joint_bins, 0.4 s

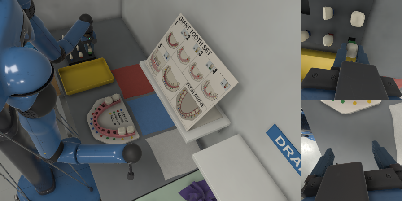R joints 27 -11 117 21 -114 -106, 340 -263 139, 2 36 -93, 100 -5 0, 94. L joints 48 13 81 0 -94 46, 375 541 73, 0 1 -100, 100 6 0, 26. Torso joints 772. Base. Camera 163 -695 1252, 30 50 -81, 92 -38 10

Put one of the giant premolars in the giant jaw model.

128 128 128 128 128 128 255 111 118 172 128 94 123 1 128 128 128 128
